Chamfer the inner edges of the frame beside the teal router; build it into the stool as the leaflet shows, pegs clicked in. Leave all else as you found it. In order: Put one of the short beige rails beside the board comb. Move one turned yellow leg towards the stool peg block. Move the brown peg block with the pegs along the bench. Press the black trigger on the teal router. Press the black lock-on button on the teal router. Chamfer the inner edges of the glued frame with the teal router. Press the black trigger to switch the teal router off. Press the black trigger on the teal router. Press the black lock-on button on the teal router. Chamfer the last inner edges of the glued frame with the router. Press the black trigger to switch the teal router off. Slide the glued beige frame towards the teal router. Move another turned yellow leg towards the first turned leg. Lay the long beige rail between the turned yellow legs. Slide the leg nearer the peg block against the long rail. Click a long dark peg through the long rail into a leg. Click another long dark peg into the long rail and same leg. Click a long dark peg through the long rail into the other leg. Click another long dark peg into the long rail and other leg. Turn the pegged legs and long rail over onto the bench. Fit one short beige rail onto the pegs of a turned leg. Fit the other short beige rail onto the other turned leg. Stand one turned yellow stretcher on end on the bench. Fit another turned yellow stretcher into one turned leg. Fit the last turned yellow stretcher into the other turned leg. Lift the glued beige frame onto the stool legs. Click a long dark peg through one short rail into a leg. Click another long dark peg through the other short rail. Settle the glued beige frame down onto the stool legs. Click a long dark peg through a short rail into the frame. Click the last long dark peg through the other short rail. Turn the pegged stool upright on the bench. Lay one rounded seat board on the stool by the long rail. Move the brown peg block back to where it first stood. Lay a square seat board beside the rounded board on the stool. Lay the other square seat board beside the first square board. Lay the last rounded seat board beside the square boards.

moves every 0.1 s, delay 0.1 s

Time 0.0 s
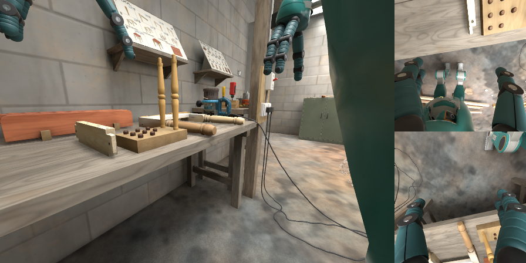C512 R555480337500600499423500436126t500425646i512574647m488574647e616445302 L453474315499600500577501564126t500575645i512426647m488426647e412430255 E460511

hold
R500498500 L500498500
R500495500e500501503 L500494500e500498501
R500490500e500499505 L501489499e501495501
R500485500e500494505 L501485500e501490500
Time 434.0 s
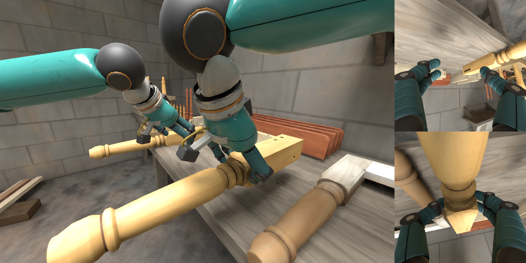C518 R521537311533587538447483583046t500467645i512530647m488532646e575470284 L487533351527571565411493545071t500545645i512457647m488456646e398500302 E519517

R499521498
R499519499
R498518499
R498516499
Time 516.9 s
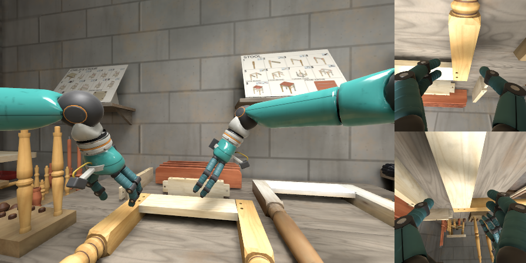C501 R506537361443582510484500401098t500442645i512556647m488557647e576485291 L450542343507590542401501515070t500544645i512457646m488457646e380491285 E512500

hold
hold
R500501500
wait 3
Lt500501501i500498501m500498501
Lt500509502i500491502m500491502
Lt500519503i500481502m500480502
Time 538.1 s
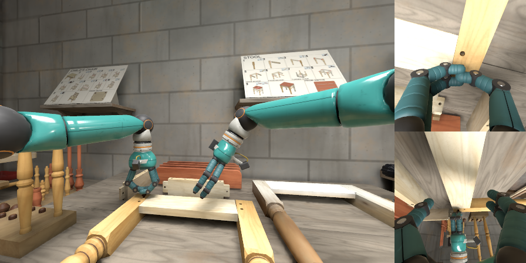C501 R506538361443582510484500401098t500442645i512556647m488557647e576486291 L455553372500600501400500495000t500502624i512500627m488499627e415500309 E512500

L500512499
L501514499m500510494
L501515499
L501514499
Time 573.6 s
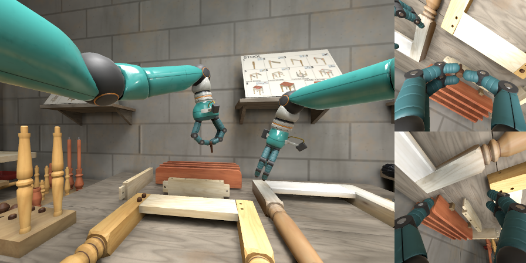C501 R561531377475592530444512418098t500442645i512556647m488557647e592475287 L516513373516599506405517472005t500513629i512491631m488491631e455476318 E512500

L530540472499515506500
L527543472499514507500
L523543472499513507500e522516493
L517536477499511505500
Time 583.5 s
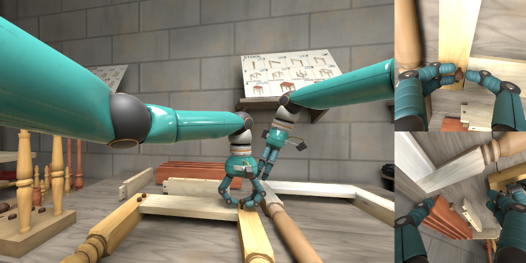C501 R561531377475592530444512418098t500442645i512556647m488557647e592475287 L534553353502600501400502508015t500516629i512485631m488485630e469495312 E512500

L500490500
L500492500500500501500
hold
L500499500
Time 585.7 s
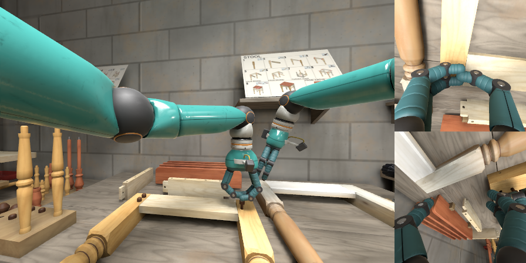C501 R561531377475592530444512418098t500442645i512556647m488557647e592475287 L533549353500600501400500508000t500503626i512499629m488499629e471493312 E512500

L500512500t500503502i500498501m500498501
L500511500t500497498i500504498m500504498
L499511499t500490494i500509494m500509494
L499511499t500487491i500511492m500512492
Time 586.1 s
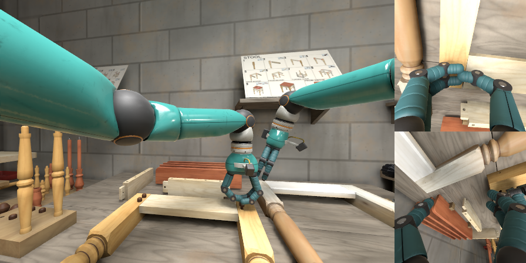C501 R561531377475592530444512418098t500442645i512556647m488557647e592475287 L534552354500600501400500508000t500504626i512498629m488497629e472494312 E512500

Lt500488493
Li500510495m500510495
Lt500489495
hold
L501511500
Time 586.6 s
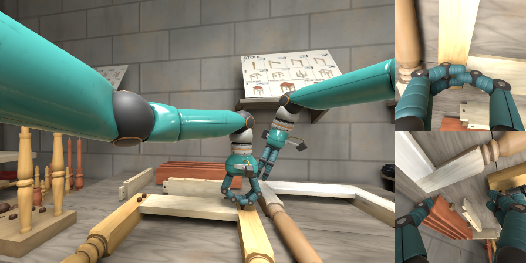C501 R561531377475592530444512418098t500442645i512556647m488557647e592475287 L533552353500600501400500508000t500502624i512500627m488500627e471494312 E512500

L501514500
L501515499
L500514499
L500514499
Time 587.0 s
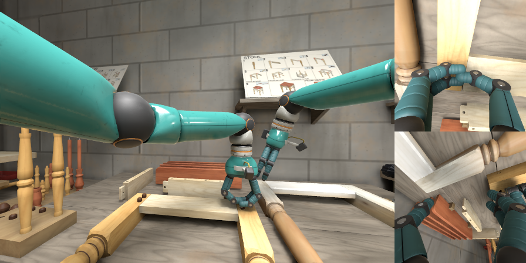C501 R561531377475592530444512418098t500442645i512556647m488557647e592475287 L533554354500600501400500508000t500502624i512500627m488500628e472495311 E512500

L501514499
hold
hold
L501515499
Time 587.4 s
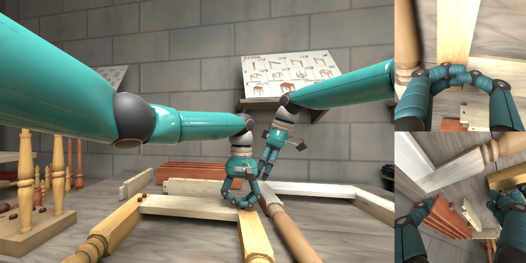C501 R561531377475592530444512418098t500442645i512556647m488557647e592475288 L533554354501600501400500508000t500502624i512500627m488500627e472495311 E512500

L501517499
hold
L500515499
hold
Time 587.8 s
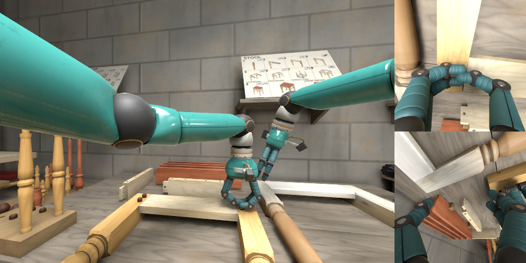C501 R561531377475592530444512418098t500442645i512556647m488557647e592475288 L534555354501600501400500508000t500502624i512501627m488500627e472495311 E512500

hold
L500507499t500492496i500506496m500507496
L500499499t500502501i500496500m500496500
L500488499t500515506i500487503m500487503e499491504
L500477499t500518505i500482503m500482503
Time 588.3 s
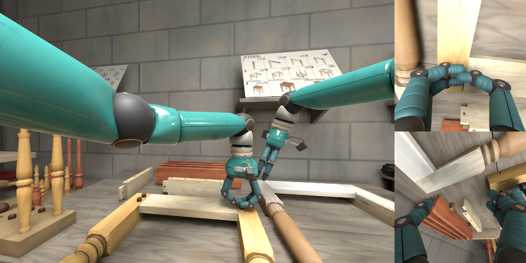C501 R561531377475592530444511418098t500442645i512556647m488557647e592475287 L533554353500600500400500508000t500503625i512498627m488498628e471495311 E512500

L500476500i500486503m500486503
L500483500t500508501i500490501m500490501
L500491500
hold
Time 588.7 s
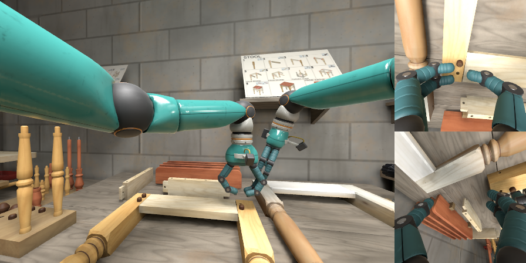C501 R561531377475592530444512418098t500442645i512556647m488557647e592475287 L534545353500600501400500508020t500520629i512482630m488482630e470490313 E512500

Lm500499500
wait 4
L500501500
hold
hold
hold
L491490505501501497500
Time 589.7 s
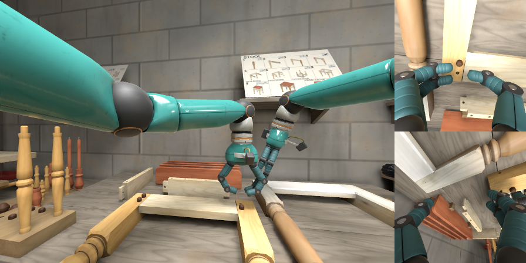C501 R561531377475592530444512418098t500442645i512556647m488557647e592475287 L533545353500600501400500508023t500521629i512480630m488480630e470490313 E512500

L481479512502501494500
L469471516503501493500
L463468517505501493500
L457469516507500495500
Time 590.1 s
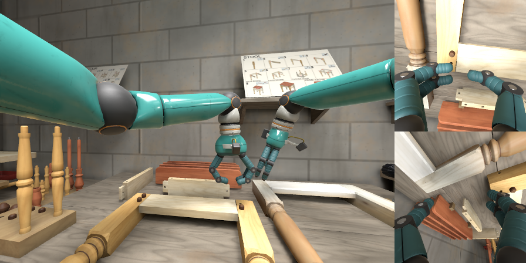C501 R561531377475592530444512418098t500442645i512556647m488557647e592475287 L526537357507600504401507509023t500521629i512480630m488480630e459489316 E512500

L454472514507499498500
L452476513507498501500e457488501
L450478512508497504500
L448482510508495506500
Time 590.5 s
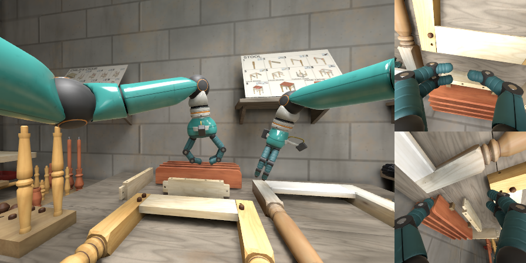C501 R561531377475592530444512418098t500442645i512556647m488557647e592475287 L506524364511598515401510509023t500521629i512480630m488480630e438485318 E512500

L448486509507493507500
L447489511505489505500
L447492515504485502500
L449496519502482498500
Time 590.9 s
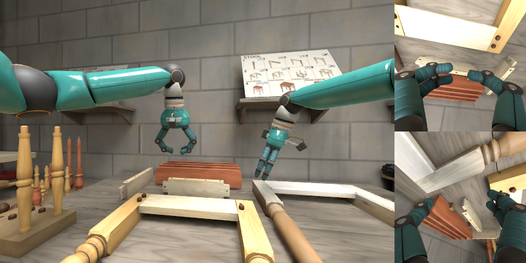C501 R561531377475592530444512418098t500442645i512556647m488557647e592475287 L482517369501596527400501498023t500521629i512480630m488480630e421481315 E512500

L450499521500479493500
L449498520501478491500
L447498518501478492500e473496487
L445498516501478493500e473495485
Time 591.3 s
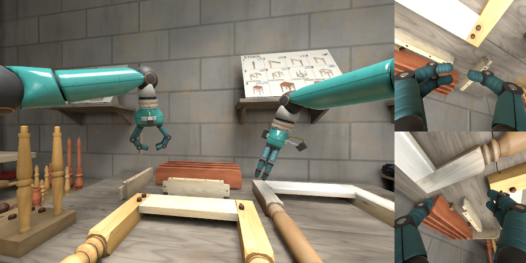C501 R561531377475592530444512418098t500442645i512556647m488557647e592475287 L459515378500596528406510468023t500521629i512480630m488480630e409481310 E512500

L445498514502478493500e474497484
L446497510502478493500e476498484
L445496508502477493500e477495484
L445497505503477493500
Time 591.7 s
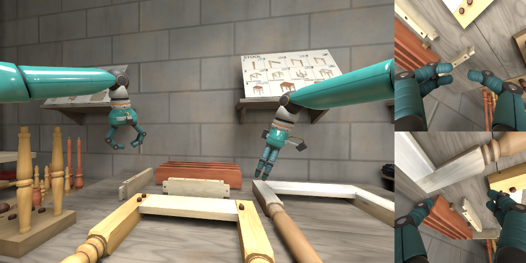C501 R561531377475592530444512418098t500442645i512556647m488557647e592475287 L435514384501595531424521439023t500521629i512480630m488480630e398479304 E512500

L445497502503477493500
L444496500503475493500
L444496497503474494500
L446497493502474494500
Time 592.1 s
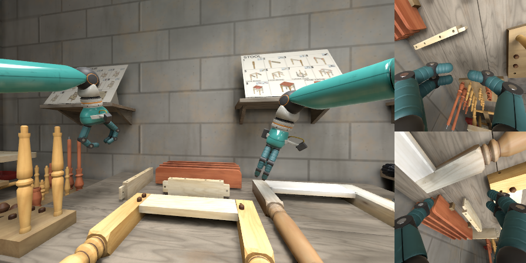C501 R561531377475592530444512418098t500442645i512556647m488557647e592475287 L410512385500594535454531417023t500521629i512480630m488480630e388477296 E512500

L448499491502474494500
L451502488502473494500
L456505485501473494500
L463510482500472493500e486490481
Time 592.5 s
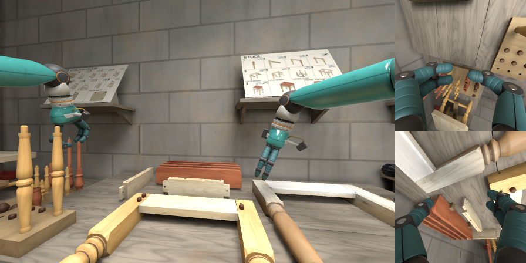C501 R561531377475592530444512418098t500442645i512556647m488557647e592475287 L386512381494593537494536407023t500521629i512480630m488480630e380474288 E512500

L471515480498473494500
L479524476496473494500
L486531473494473494500
L494538470491475494500
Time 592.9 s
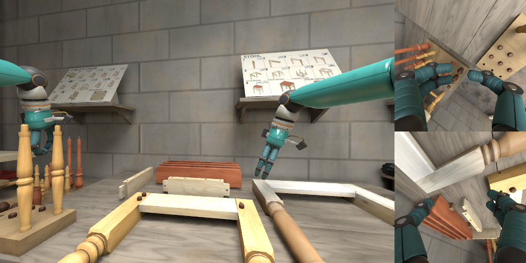C501 R561530378475592530444512418098t500442645i512556647m488557647e592474287 L373518372489594531536533413023t500521629i512480630m488480630e375470280 E512500

L502542469490478495500
L507544467489480496500
L509541467490483497500
L509534472491487498500
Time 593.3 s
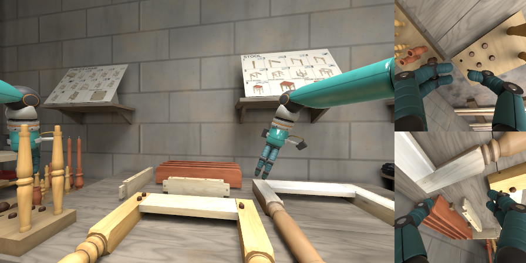C501 R561530378475592530444512418098t500442645i512556647m488557647e592474287 L373537358488598513566518427023t500521629i512480630m488480630e372472276 E512500

L507524480493491498500
L504513489496495499500
hold
hold
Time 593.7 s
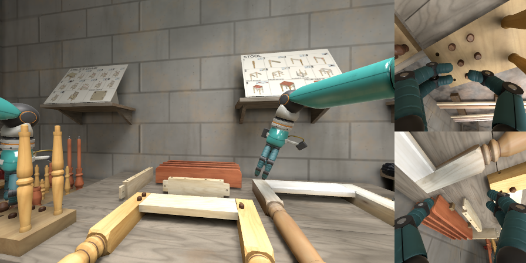C501 R561530378475592530444511418098t500442645i512556647m488557647e592474287 L376548349490599502577509437023t500521629i512480630m488480630e372474275 E512500

hold
hold
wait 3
L500505500
L499510500
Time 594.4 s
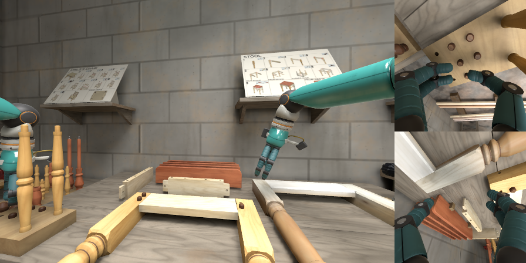C501 R561530378475592530444512418098t500442645i512556647m488557647e592474287 L376548349490599502577509437023t500521629i512480630m488480630e372474275 E512500

L498515500
L498517500
L499516500
L499512500
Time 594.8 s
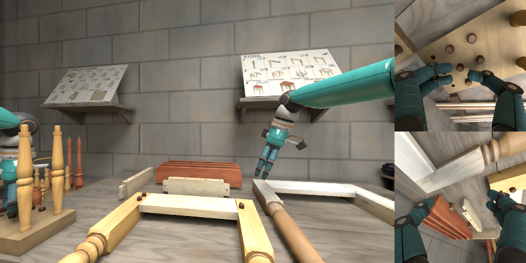C501 R561530378475592530444512418098t500442645i512556647m488557647e592474287 L375554349490599501577509437023t500521629i512480630m488480630e372478276 E512500

L500510500
L500509500
L500507500
L500505500
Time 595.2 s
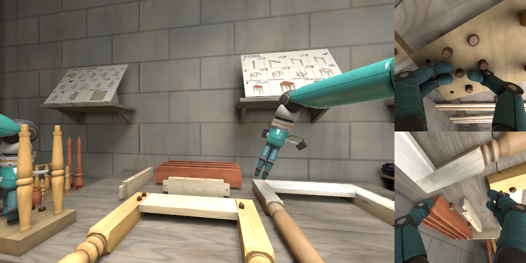C501 R561530378475592530444512418098t500442645i512556647m488557647e592474287 L375558349490599501577509437023t500520629i512480630m488480630e372481276 E512500

hold
Lt500501502
hold
L499504500500500500500
Lt500501503
Lt500498502i500504500m500504500
L499502500t500496501i500505500m500505500
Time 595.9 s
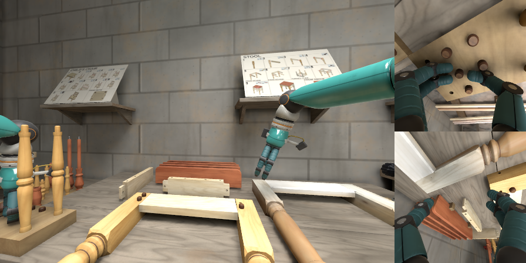C501 R561530378475592530444512418098t500442645i512556647m488557647e592474287 L375559349490600502577508436022t500520628i512480630m488480630e372481276 E512500

L499501499m500505500
Lt500497501i500505500m500505500
Lt500498501i500505500m500505500
Lt500498501i500505500m500505500
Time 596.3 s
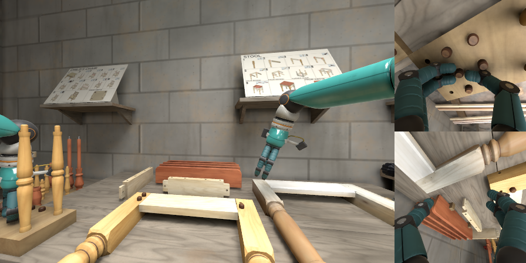C501 R561530378475592530444511418098t500442645i512556647m488557647e592474287 L375559348490600501577509436012t500516629i512486630m488486631e372481276 E512500

Lt500497501i500505500m500505500
Lt500497500i500505500m500505500
Lt500501500i500501500m500501500
Lt500500499i500501499m500501499
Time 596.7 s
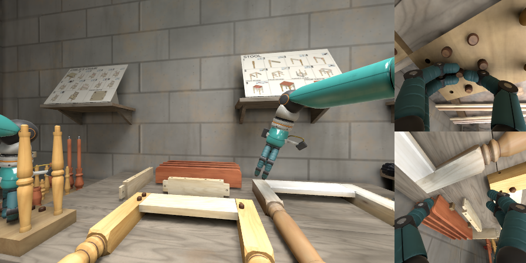C501 R561530378475592530444512418098t500442645i512556647m488557647e592474287 L375558348490599502577509436006t500514629i512491631m488491631e372481276 E512500

Lt500499499
Lt500497499i500502499m500502499
hold
Lt500498500
hold
L500500500
L500496500
L500490500
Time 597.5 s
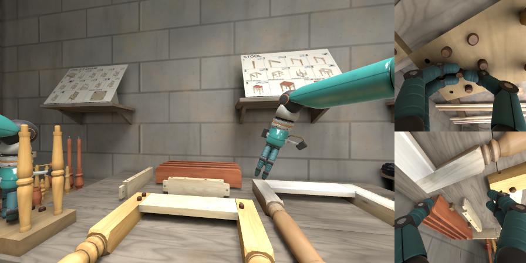C501 R561530378475592530444512418098t500442645i512556647m488557647e592474287 L375558348490599501577509436006t500514629i512491631m488491631e372481276 E512500

L500484500
L500481500
L500480501
L500480505501500500500
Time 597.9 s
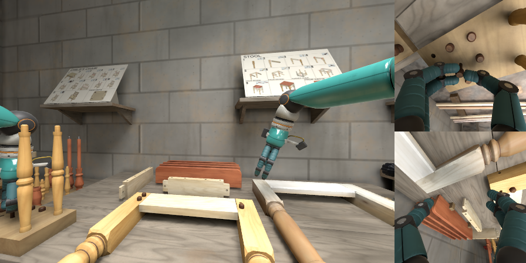C501 R561530378475592530444512418098t500442645i512556647m488557647e592474287 L375552348490599501577509436006t500514629i512491631m488491631e372477275 E512500

L498477519506503500500
R501500500 L497473535510506500500
L497471544513507501500
R502501501 L498471547515507502500e509502515
